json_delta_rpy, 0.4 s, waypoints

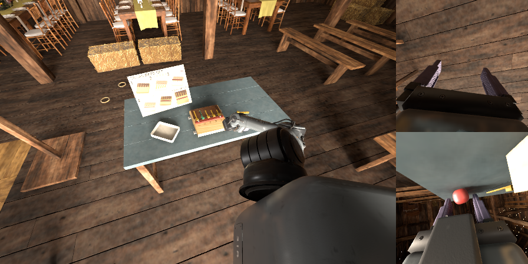R -46 -768 33, -62 -53 -57, 65 -76 0, 50. L 434 140 23, 8 -7 -99, -99 -8 -8, 94. Head -80 53. Camera 173 -73 819, 11 -59 -80, -98 -18 0

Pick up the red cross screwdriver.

{"right": {"position": {"x": -12.5, "y": -10.3, "z": -10.0}, "rotation": {"roll": -0.1, "pitch": -0.7, "yaw": 0.3}}, "left": {"position": {"x": 0.0, "y": -0.1, "z": 0.2}, "rotation": {"roll": 0.0, "pitch": 0.0, "yaw": 0.6}}}
